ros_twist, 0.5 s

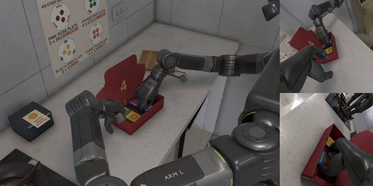R 484 -45 27, 17 -2 -99, 9 100 0, 30, tips 14 14 125, 15 73 125, 7 45 63, -10 43 56, -22 42 51. L 461 183 121, 2 -14 -99, -17 98 -14, 40, tips 15 -19 124, 24 -74 125, 6 -74 125, -10 -40 66, -21 -39 60. Base. Camera 14 676 777, 45 -65 -62, -82 -57 0

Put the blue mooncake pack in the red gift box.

right_twist: {linear: {x: 0.009, y: -0.002, z: -0.006}, angular: {x: 0.00, y: 0.00, z: 0.00}}
right_gripper: {position: 0.014}
right_thumb: {thumb_x: 0.000, thumb_y: 0.000, thumb_z: 0.000}
right_index: {index_x: 0.000, index_y: 0.000, index_z: 0.000}
right_middle: {middle_x: 0.000, middle_y: 0.000, middle_z: 0.000}
right_ring: {ring_x: 0.000, ring_y: 0.000, ring_z: 0.000}
right_little: {little_x: 0.000, little_y: 0.000, little_z: 0.000}
left_twist: {linear: {x: 0.000, y: 0.000, z: 0.000}, angular: {x: 0.00, y: 0.00, z: 0.00}}
left_gripper: {position: 0.048}
left_thumb: {thumb_x: 0.001, thumb_y: 0.025, thumb_z: 0.005}
left_index: {index_x: -0.006, index_y: -0.027, index_z: 0.004}
left_middle: {middle_x: -0.002, middle_y: 0.032, middle_z: -0.023}
left_ring: {ring_x: 0.000, ring_y: 0.000, ring_z: 0.000}
left_little: {little_x: 0.000, little_y: 0.000, little_z: 0.000}
cmd_vel: {linear: {x: 0.000, y: 0.000}, angular: {z: 0.000}}
